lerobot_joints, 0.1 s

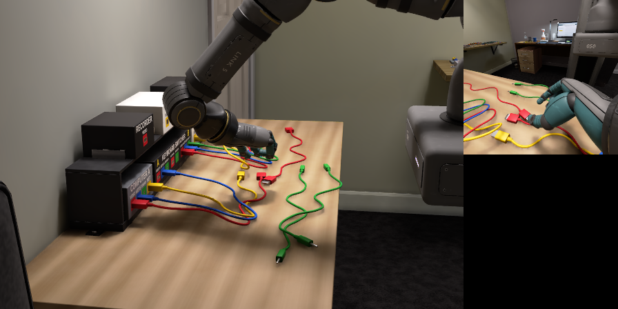R joints -1 69 -1 71 146 -87 32, 440 -146 830, 1 -71 -70, -100 -1 0, 15, tips 12 20 104, 13 59 105, 5 36 62. Torso joints 580. Base. Camera 283 1009 1165, 17 -95 -28, -98 -17 -1
{"j1.pos": -0.6, "j2.pos": 68.5, "j3.pos": -1.4, "j4.pos": 70.7, "j5.pos": 145.6, "j6.pos": -87.4, "j7.pos": 31.6, "grip.pos": 19, "thumb_x.pos": 12.4, "thumb_y.pos": 19.7, "thumb_z.pos": 104.4, "index_x.pos": 12.7, "index_y.pos": 59.2, "index_z.pos": 105.1, "middle_x.pos": 5.4, "middle_y.pos": 36.3, "middle_z.pos": 62.0, "t1.pos": 580.3, "forward.pos": 0.0, "left.pos": 0.0, "turn_left.pos": 0.0}

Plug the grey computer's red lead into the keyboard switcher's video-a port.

{"j1.pos": 3.5, "j2.pos": 67.1, "j3.pos": -0.3, "j4.pos": 72.2, "j5.pos": 145.2, "j6.pos": -83.6, "j7.pos": 25.7, "grip.pos": 19, "thumb_x.pos": 12.5, "thumb_y.pos": 19.5, "thumb_z.pos": 104.4, "index_x.pos": 12.2, "index_y.pos": 58.9, "index_z.pos": 105.4, "middle_x.pos": 5.4, "middle_y.pos": 36.3, "middle_z.pos": 62.1, "t1.pos": 580.3, "forward.pos": 0.0, "left.pos": -0.1, "turn_left.pos": 0.0}
